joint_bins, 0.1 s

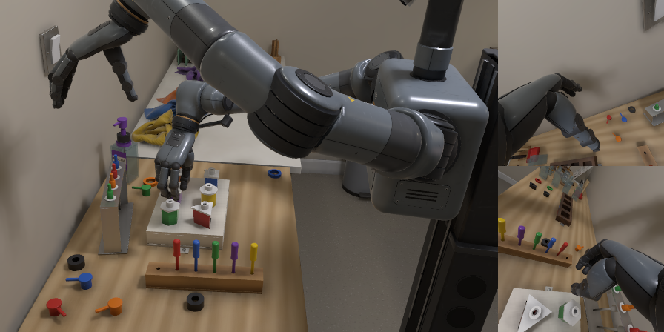R joints 50 40 -46 107 73 -68 -11, 549 14 175, 0 2 -100, 27 96 2, 29, tips 17 24 124, 26 70 125, 6 70 125, -13 40 67. L joints 100 67 -66 78 -104 90 -129, 639 201 462, 0 0 -100, -94 -34 0, 96, tips 17 13 122, 29 -106 123, 6 -107 125, -18 -107 121. Torso joints 653. Base. Camera 278 961 764, 10 -88 -47, -99 -14 6

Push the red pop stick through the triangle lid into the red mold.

132 118 121 125 120 128 137 78 128 128 128 128 128 128 128 128 128 128 128 128 128 128 128 128 128 128 128 255 128 128 128 128 128 128 128 128 128 128 128 128 128 128 128 128
